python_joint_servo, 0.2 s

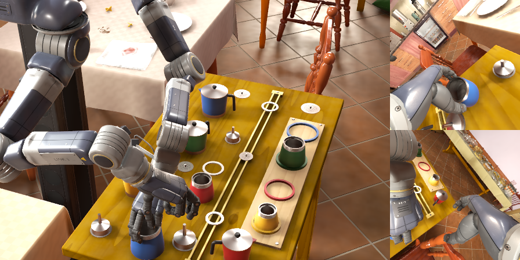R joints 93 59 -74 99 80 -77 -31, 423 -397 222, 0 0 -100, 88 48 0, 73, tips 15 2 125, 24 91 125, 6 91 125, -10 40 66, -22 39 59. L joints -38 51 -49 47 55 -54 -33, 324 -316 76, 0 0 -100, 13 99 0, 75, tips 15 -3 125, 23 -93 125, 6 -93 125, -10 -40 65, -22 -39 59. Torso joints 645. Base. Camera 828 -1295 1159, -29 76 -59, 93 36 0
right.servo_j([1.627, 1.031, -1.289, 1.733, 1.390, -1.338, -0.549])
right.gripper.move(0.073)
right.move_thumb(0.015, 0.002, 0.125)
right.move_index(0.024, 0.091, 0.125)
right.move_middle(0.006, 0.091, 0.125)
right.move_ring(-0.010, 0.040, 0.066)
right.move_little(-0.022, 0.039, 0.059)
left.servo_j([-0.659, 0.889, -0.857, 0.821, 0.955, -0.945, -0.570])
left.gripper.move(0.075)
left.move_thumb(0.015, -0.003, 0.125)
left.move_index(0.023, -0.093, 0.125)
left.move_middle(0.006, -0.093, 0.125)
left.move_ring(-0.010, -0.040, 0.065)
left.move_little(-0.022, -0.039, 0.059)
torso.move(0.645)
base.move(0.000, 0.000, 0.000)

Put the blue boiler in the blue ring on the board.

right.gripper.move(0.074)
right.move_index(0.024, 0.090, 0.125)
right.move_little(-0.021, 0.039, 0.059)
left.servo_j([-0.660, 0.890, -0.857, 0.820, 0.955, -0.946, -0.570])
left.move_thumb(0.015, -0.004, 0.124)
left.move_index(0.023, -0.089, 0.125)
left.move_middle(0.006, -0.088, 0.125)
left.move_ring(-0.010, -0.040, 0.066)
left.move_little(-0.022, -0.039, 0.060)
